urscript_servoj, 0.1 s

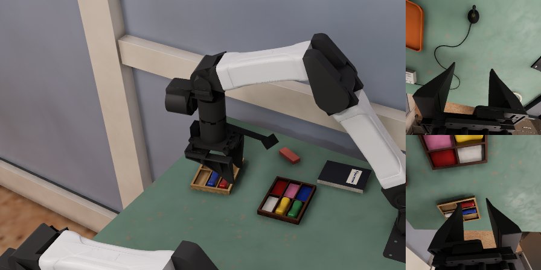R joints 7 34 72 74 90 0, 436 -256 74, 2 1 -100, -11 99 0, 52. L joints 0 28 72 83 90 2, 398 296 114, -5 0 -100, -3 100 0, 75. Camera -78 725 1002, 41 -69 -60, -89 -45 -9
servoj([0.1156, 0.5852, 1.2514, 1.2870, 1.5678, 0.0077]) # right
rq_move(77) # right
servoj([0.0058, 0.4844, 1.2600, 1.4480, 1.5671, 0.0322]) # left
rq_move(0) # left

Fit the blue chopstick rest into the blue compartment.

servoj([0.0937, 0.7708, 0.9636, 1.3924, 1.5646, -0.0453]) # right
rq_move(76) # right
